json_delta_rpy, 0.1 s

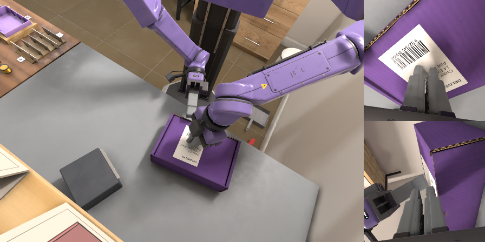R 485 39 96, 97 21 -14, -14 1 -99, 8. L 575 73 93, 15 -21 -97, 80 60 0, 8. Base. Camera 802 47 618, -47 -5 -88, -31 94 12

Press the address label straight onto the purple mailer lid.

{"right": {"grip": 0.10}, "left": {"position": {"x": -9.4, "y": 0.2, "z": -3.8}, "grip": 0.10}}
